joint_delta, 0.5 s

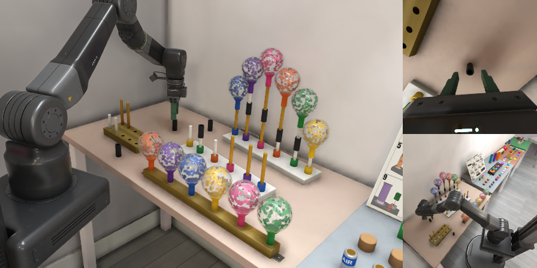R joints -3 66 53 0 61 73, 729 -26 72, 0 0 -100, 94 34 0, 50. Torso joints 458. Base. Camera -518 -669 661, 83 35 -43, 41 -91 4

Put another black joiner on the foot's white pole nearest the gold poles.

R500512498500490500500 B500500500
